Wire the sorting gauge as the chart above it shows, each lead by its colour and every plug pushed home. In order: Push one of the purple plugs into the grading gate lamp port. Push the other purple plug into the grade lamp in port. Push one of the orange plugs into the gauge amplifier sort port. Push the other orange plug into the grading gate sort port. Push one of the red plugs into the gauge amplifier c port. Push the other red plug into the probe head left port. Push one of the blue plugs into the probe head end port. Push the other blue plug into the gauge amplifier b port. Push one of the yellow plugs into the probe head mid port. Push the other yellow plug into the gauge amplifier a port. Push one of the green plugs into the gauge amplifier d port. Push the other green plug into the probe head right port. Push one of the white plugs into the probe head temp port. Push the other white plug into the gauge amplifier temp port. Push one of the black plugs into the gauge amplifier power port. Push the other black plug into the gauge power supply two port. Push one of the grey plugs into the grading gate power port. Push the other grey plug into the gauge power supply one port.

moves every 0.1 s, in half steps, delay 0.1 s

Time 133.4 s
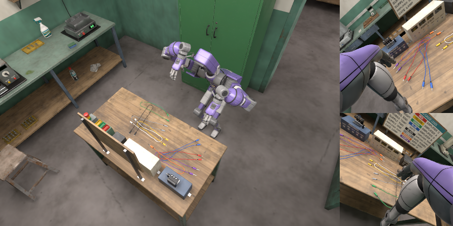C555 R497799558500600500433500426096t515488623i521606624m504606625r487607622e475795623 L549819465500600500567500574096t515512623i521394624m504394625r487393622e623817490

hold
Rm500498500
Ri498500500m500481499r500489501
Ri496500500m500456485r500458494
Ri495500500m502444462r502436467
Rm502458456r503448447
Ri498500500m502482468r502477457
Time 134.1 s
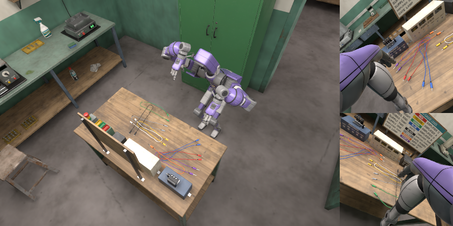C555 R497799558500600500433500426076t515488623i517605624m505553600r488551604e475795622 L549819465500600500567500574096t515512623i521394624m504394625r487393622e623817490

Rr501496478
Rm500499494r500499493
Rm500500496r500500495
Lm500502500
Rm500500498r500501498 Li498500500m500519499r500511501
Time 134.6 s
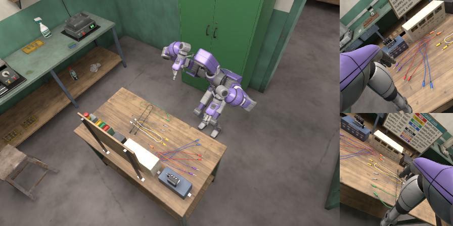C555 R497799558500600500433500426072t515488623i516605624m506544575r490539567e475795622 L549819465500600500567500574096t515512623i521394624m504394625r487393622e623817490

Li496500500m500544485r500542494
Li495500500m502555462r502564467
Lm502542456r503552448
Li498500500m502518468r503524455
Lr501503475
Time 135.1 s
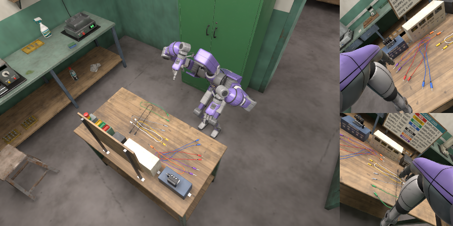C555 R497799558500600500433500426072t515488623i516605624m506544574r490540566e475795623 L549819465500600500567500574072t515512623i516396624m506455585r490460581e623817490

Lm500501494r500500492
Lm500501496r500500496
R500496500 L500496500
R501484502e503486501 L501484502m500500498e486502493
R503470501e503470503 L501468502e479496492
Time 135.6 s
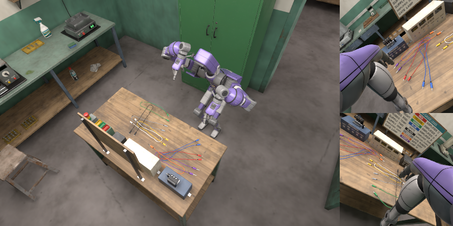C555 R497798558500600500433500426072t515488623i516605624m506544574r490540566e475795622 L549818465500600500567500574072t515512623i516395624m506457575r490460566e623817490

R503458501e506460504 L501458502e477484492
R501448502e509456501 L502448499498500501500e474476496
R501450502498500501500e508458499 L500450500e478472499
R500456500e504460500 L500456500e483470501
R500456500e504458500 L500456500e483466501
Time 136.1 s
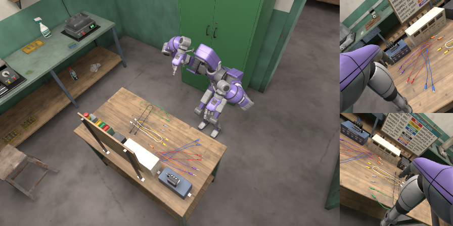C555 R498786558500600499433499426072t515488623i516605624m506544574r490540566e477785623 L549805466499600499567501574072t515512623i516394624m506456574r490460566e617813488

R500458500e504458500 L500458500e487466501
R500456500e507458501 L500456500e486464502
R500458500e505460502 L500458500e488466503
R500462500e504462500 L500462500e488468503
R500460500e504462500 L500460500e488468503
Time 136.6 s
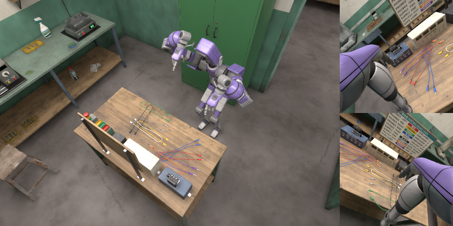C555 R498774558500600499433499426072t515488623i516605624m506544574r490540566e478774623 L549794466499600499567501574072t515512623i516394624m506456574r490460566e614804489

R500462500e504464498 L500462500e488470503
R499462498e502464499 L498464501e486472502
R498472496e499466503 L497472499e488476503
R497486497502500499500e497476503 L498486496502500499500e492486501
R497498497 L498500496
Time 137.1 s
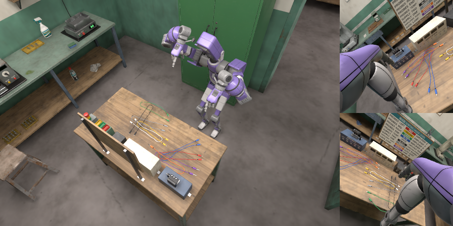C555 R498765558500600499433499426072t515488623i516605624m506544574r490540566e479765623 L549785465499600500567501574072t515512623i516394624m506456574r490460566e611796489

hold
hold
hold
hold
L508522503500496500500t500495501i500504501e528508499
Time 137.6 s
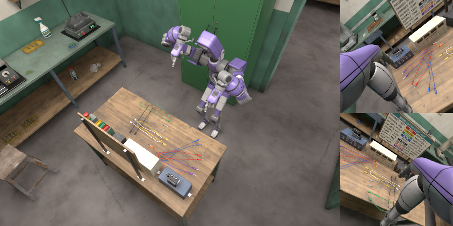C555 R497765558500600500433500426072t515488623i516605624m506544574r490540566e479764623 L549785465500600500567500574072t515512623i516394624m506456574r490460566e610796489

L519548505501492502500t500490501i500510501e560520498
L533574505504490505500t500488501i500511501e592528502
L538588508507488506500t500489500i500513497e599538508
L541598510508486508500t500489494i500513488e592548513
L539598509506486508500t500488487i500514483e589550519
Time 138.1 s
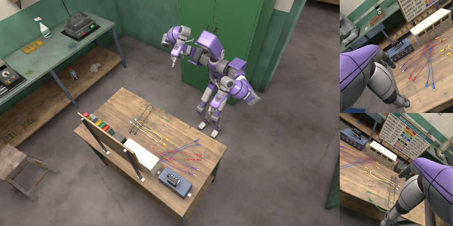C555 R497765558500600500433500426072t515488623i516605624m506544574r490540566e479764623 L556802467497600503560500580049t515498624i516411624m506456574r490460566e626801490

L539596509505486507500t501488483i501511486e590538527
L539598509505486507500t501491487i501510493e586532533
L539594509505486507500t501489493i501510498e581528537
L541596509505486507500t501490498i501505500e577514543
L541596509505486507500t500495499i500505500
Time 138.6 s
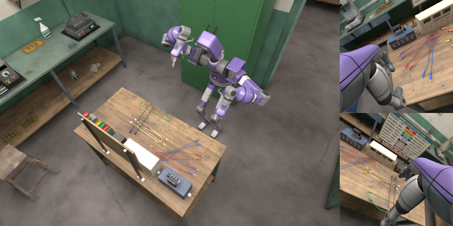C555 R497765558500600500433500426072t515488623i516605624m506544574r490540566e479764623 L566828470489599506549500587022t517480607i517430607m506456574r490460566e649812497

L539596509505486507500t500499500i500503500
L539596509503486507500
L539598509503486507500t500499500
L539598509503486507500t500496500
L539594509503486507500t500498499i500502499
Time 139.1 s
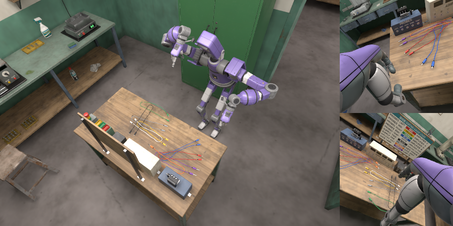C555 R497765558500600500433500426072t515488623i516605624m506544574r490540566e479764623 L576854472482598507537500593016t517476606i517433607m506457574r490460566e666809510

L534580507503488507500t500494498i501507498m500500498r500499498
L527562506502490506500t500501500i500501500m500500501r500499500
L514534503t501496499i501503499m500500499r500500499
L505512502t500501501i499497501m500500501r500500501
Lt500500501
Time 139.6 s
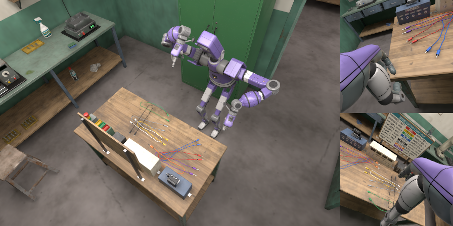C555 R497765558500600500433500426072t515488623i516605624m506544574r490540566e479764623 L582870474477597507530500595010t517472605i518436607m506457573r490459565e671805515

Li499497501
hold
R501502497499500498500
R505508491499498494500
R510518483498498486500
R517526473496496476500e489514496
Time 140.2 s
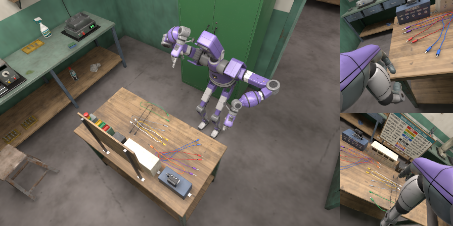C555 R498766557503600500434502425072t515488623i516605624m506544574r490540566e478764623 L583870474477597507530500595013t517473606i517433608m506457574r490459566e671805515

R524534466495496467500e487520495
R531540461495496459500e483528490
R540544457498498449500e481534486
R549544453497502436500e478540485
R555542450499506426500e476548489
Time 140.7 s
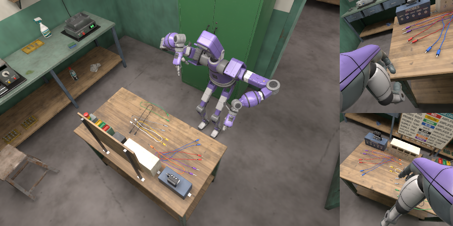C555 R508776546540592497440523423072t515488623i516605624m506544574r490540566e475770620 L583870474477597507530500595013t517473606i517433608m506457574r490459566e671805515

R557534451501510417500e475554487
R557526450507516405500e475562487
R550514448514522396500e475568493
R535502446522528388500e478570494
R517492438529534379500e479578496
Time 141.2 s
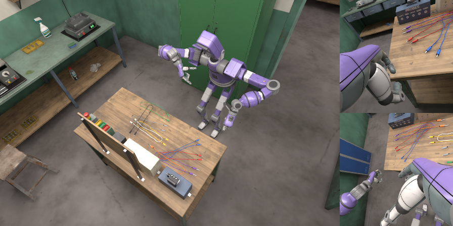C555 R523781534590543492464564432072t515488623i516605624m506544574r490540566e468785617 L583870474477597507530500595013t517473606i517433608m506457574r490459566e671805515

R489488429537540373500e482580499
R458490422545544372500e487580499
R427500412554546368500e491578499
R404512408557546369500e497568497
R387532405561546367500e501560491
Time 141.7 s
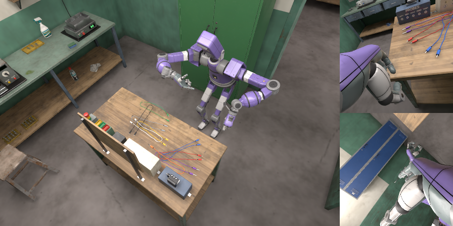C555 R514775510563442448547581465072t515488623i516606624m506544574r490540566e464805615 L582870474477597507530500595013t517473606i517433608m506457574r490459566e671805515

R375554406562546365500
R374570415559544368500
R380586428555542370500
R389606439552544369500
R406618453546544374500
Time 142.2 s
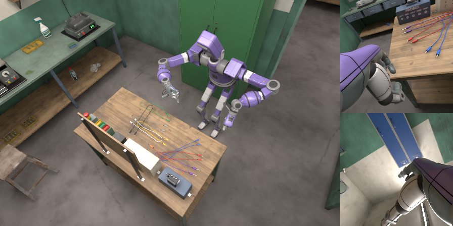C555 R478794486464468412592504461072t515488623i516606624m506544574r490540566e466818612 L583870474477597507530500595013t517473606i517433608m506457574r490459566e671805515

R423628468542544375500e513532470
R439636480539546379500e513524470
R459632496533548390500e514522472
R475632508532552397500e516522471
R487624516531554404500e515520474
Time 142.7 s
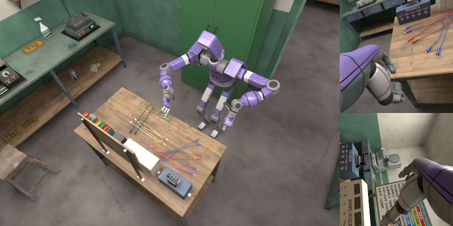C555 R460832482445557439534448421072t515488623i516606624m506544574r490540566e469826604 L583870474477597507530500595013t517473606i517433608m506457574r490459566e671805515

R495612524526554415500e515518474
R500602530523556423500e514516477
R503582532520554435500e513512479
R504574531519554444500e513512479
R506554528516548456500e512506482
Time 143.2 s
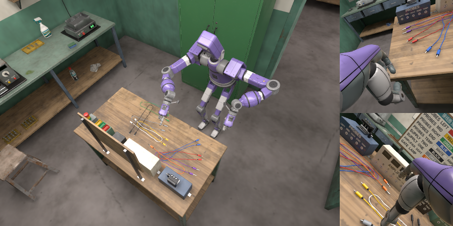C555 R461861490481595476458470414072t515488623i516606624m506544574r490540566e473831598 L583870474477597507530500595013t517473606i517433608m506457574r490459566e671805515

R505546526514544461500e511506484
R505534522512536471500e508504488
R504530520510530478500e507504491
R502520514506522484500
R502512510504516489500
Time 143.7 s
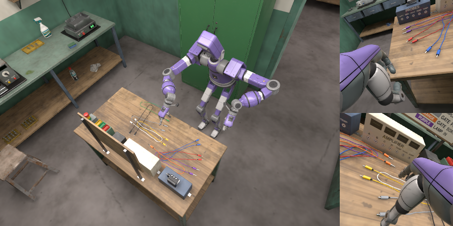C555 R463872497504599489425496434072t515488623i516606624m506544574r490540566e475833595 L583870474477597507530500595013t517473606i517433608m506457574r490459566e671805515

R502508506504508494500
hold
hold
hold
B503499504
B512498515
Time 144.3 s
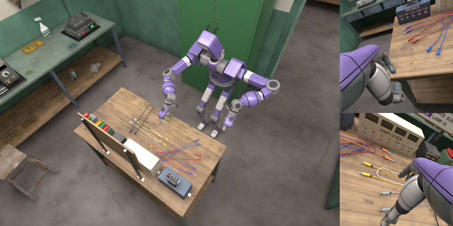C555 R464873498508599491422500438072t515488623i516606624m506544574r490540566e476833594 L583870474477597507530500595013t517473606i517433608m506457574r490459566e671805515

B524497529
B536496543
B545495554
B553494564
B558494571
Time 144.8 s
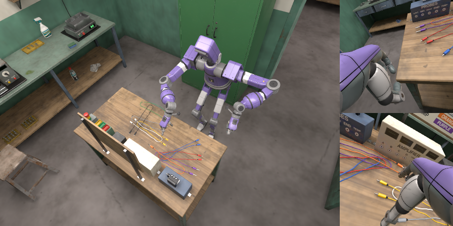C555 R469873470509599492432500427072t515488623i516606624m506544574r490540566e468833571 L590870463477597504516500599013t517473606i517433608m506457574r490459566e672805516

R499502498 B561494574
B562494575
B559494572
B554494567
B547495558
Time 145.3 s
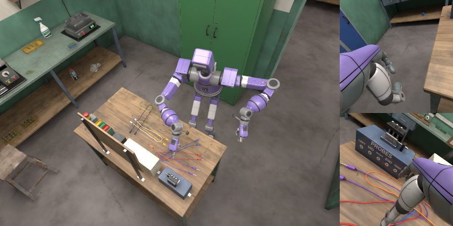C555 R488873420511599495454500411072t515488623i516606624m506544574r490540566e461833518 L607870445476597497489500599013t517473606i517433608m506457574r490459566e672805519

B537496546
B527497534
B515498519
hold
hold
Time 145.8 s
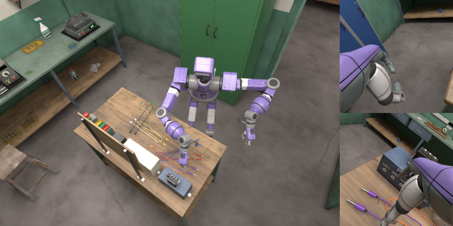C555 R503874397511599496466500406072t515488623i516606624m506544574r490540566e464833486 L617871438477597495476500597013t517473606i517433608m506457574r490459566e672805521

hold
hold
hold
hold
L500500500
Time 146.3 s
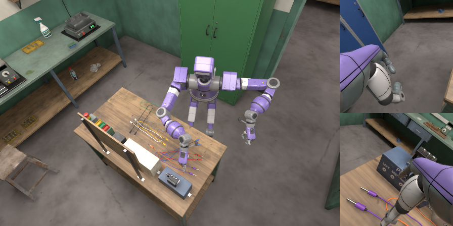C555 R503873398511599496466500406072t515488623i516606624m506544574r490540566e464833487 L617870439477597494476500597013t517473606i517433608m506457574r490459566e672805521

hold
hold
R499516498
R497532497
R494548496500502500500
R495556493
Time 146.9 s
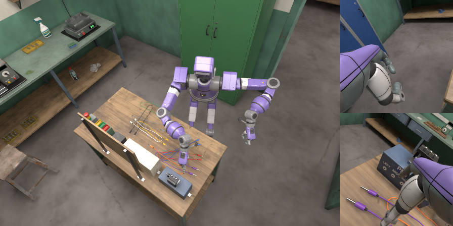C555 R502876398511599496466500406072t515488623i516606624m506544574r490540566e464835487 L617870439477597494476500597013t517473606i517433608m506457574r490459566e672805520

R496552495500502500500
R497538497
R497520497
hold
hold
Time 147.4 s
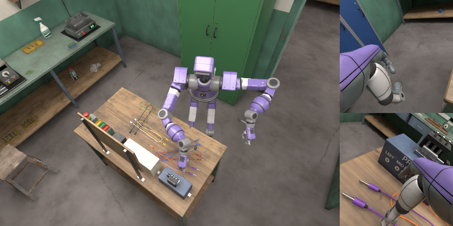C555 R501888397511599496464500407072t515488623i516606624m506544574r490540566e466839488 L617870439477597494476500597013t517473606i517433608m506457574r490459566e672805520

hold
R508510492t500505501i500495501
R517522484t500511501i500490501
R527532476t500512501i500489501
R530538470t500511500i499487496
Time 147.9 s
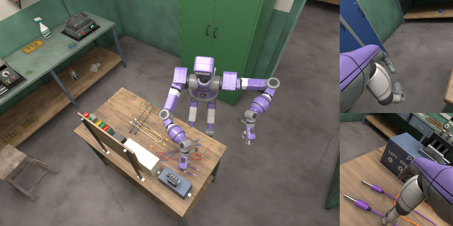C555 R504891395511599496464500407060t515495624i516598625m506544574r490540566e469840487 L617870439477597494476500597013t517473606i517433608m506457574r490459566e672805520

R529540470t500510494i499487488
R524538475t500512487i501486483
R513528486t500511484i501489487
R505520496t501509487i502490493
R500510500t501511493i501490498
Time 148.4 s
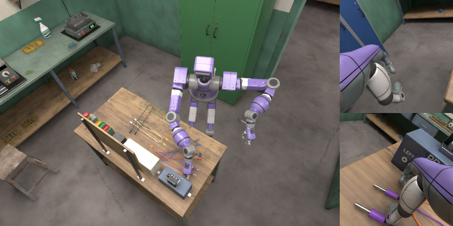C555 R509900389511599496464500407031t516514611i516576608m506544574r490540566e482842483 L617870439477597494476500597013t517473606i517433608m506457574r490459566e672805520

Rt501510498i501495500
Rt500505499i500495500
Rt500501500
hold
Rt500501500i500499500
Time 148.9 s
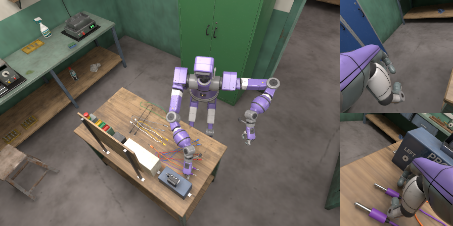C555 R509901389511599496464500407017t516523607i517567608m506543574r490540566e483842483 L617870439477597494476500597013t517473606i517433608m506457574r490459566e672805520

Rt501504500
R500502500t500502499i500497499
R500504500t501507498i501492498m500500497r500500497
Rt500501500i500499500m501500500r500500499
R500504500t501505499i501497499m500500499r500500499
